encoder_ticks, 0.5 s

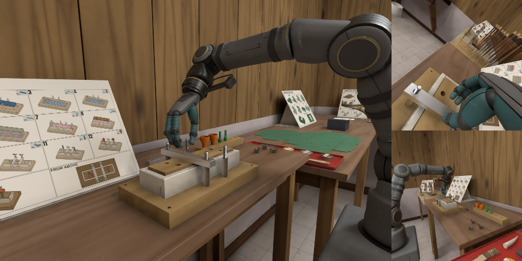R joints 120 -29 121 80 62 85 -82, 446 246 120, -12 1 -99, 12 99 -1, 24, tips 12 21 104, 20 58 105, 5 57 105. Torso joints 416. Base. Camera 90 598 238, 66 -72 -18, -74 -67 -1
3409,1715,3426,2961,2754,3016,1116,24,12,21,104,20,58,105,5,57,105,416,0,0,2048

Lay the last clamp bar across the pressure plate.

3409,1730,3309,2897,2685,2913,1419,32,13,16,104,20,61,105,5,62,105,415,0,0,2048
